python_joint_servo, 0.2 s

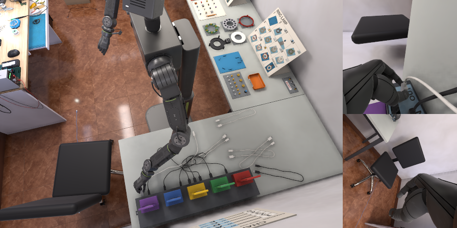R joints 2 101 -55 128 144 7 -114, 337 -341 1039, 39 -18 -90, 42 91 0, 15, tips 13 20 105, 13 59 105, 6 37 62, -8 34 55, -18 33 50. L joints -10 43 -18 61 128 25 -116, 366 582 821, 7 72 -70, -100 6 -4, 5, tips 14 -28 104, 13 -52 106, 6 -38 53, -8 -36 47, -19 -35 43. Torso joints 930. Base. Camera 187 657 2103, -11 -36 -93, -95 32 -1
right.servo_j([0.036, 1.767, -0.955, 2.236, 2.514, 0.115, -1.992])
right.gripper.move(0.015)
right.move_thumb(0.013, 0.020, 0.105)
right.move_index(0.013, 0.059, 0.105)
right.move_middle(0.006, 0.037, 0.062)
right.move_ring(-0.008, 0.034, 0.055)
right.move_little(-0.018, 0.033, 0.050)
left.servo_j([-0.167, 0.749, -0.316, 1.064, 2.237, 0.437, -2.023])
left.gripper.move(0.005)
left.move_thumb(0.014, -0.028, 0.104)
left.move_index(0.013, -0.052, 0.106)
left.move_middle(0.006, -0.038, 0.053)
left.move_ring(-0.008, -0.036, 0.047)
left.move_little(-0.019, -0.035, 0.043)
torso.move(0.930)
base.move(0.000, 0.000, 0.000)

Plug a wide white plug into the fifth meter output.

right.servo_j([0.038, 1.767, -0.956, 2.236, 2.513, 0.115, -1.991])
right.move_middle(0.006, 0.036, 0.061)
right.move_little(-0.018, 0.033, 0.049)
left.servo_j([-0.187, 0.756, -0.318, 1.100, 2.261, 0.461, -2.039])
left.gripper.move(0.000)
left.move_thumb(0.013, -0.041, 0.100)
left.move_index(0.015, -0.038, 0.101)
left.move_middle(0.005, -0.038, 0.053)
left.move_ring(-0.009, -0.036, 0.047)
left.move_little(-0.018, -0.035, 0.043)
